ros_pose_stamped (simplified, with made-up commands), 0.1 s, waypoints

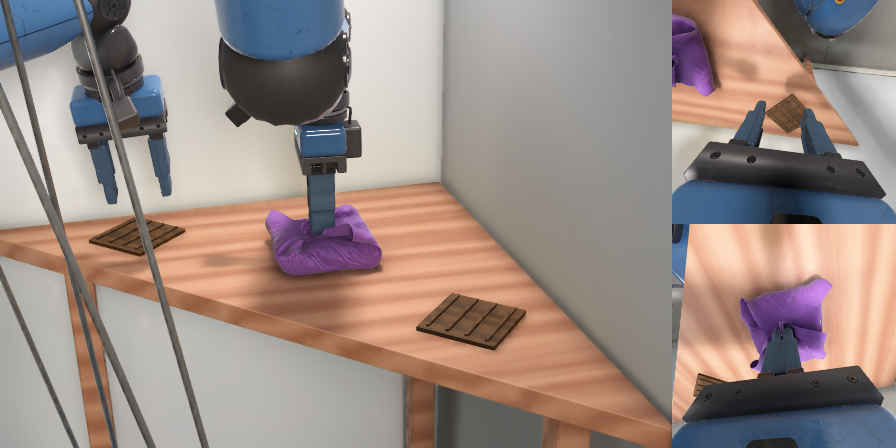R 450 11 806, 0 0 -100, 75 66 0, 3. L 331 180 856, 19 5 -98, -65 76 -9, 50. Base. Camera -399 -599 1243, 76 53 -39, 56 -83 -3
right_pose: {position: {x: 0.4499, y: 0.0110, z: 0.8055}, orientation: {x: -0.410, y: -0.912, z: 0.000, w: 0.002}}
right_gripper: {position: 0.0034}
left_pose: {position: {x: 0.3308, y: 0.1800, z: 0.8555}, orientation: {x: -0.348, y: 0.932, z: -0.010, w: 0.097}}
left_gripper: {position: 0.0503}
base: {forward: 0.0000, left: 0.0000, turn_left: 0.000}

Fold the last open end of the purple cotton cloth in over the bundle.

right_pose: {position: {x: 0.4495, y: 0.0110, z: 0.8037}, orientation: {x: -0.410, y: -0.912, z: 0.003, w: -0.001}}
right_gripper: {position: 0.0201}
left_pose: {position: {x: 0.3310, y: 0.1801, z: 0.8558}, orientation: {x: -0.349, y: 0.932, z: -0.017, w: 0.096}}
base: {forward: -0.0003, left: -0.0003, turn_left: 0.001}
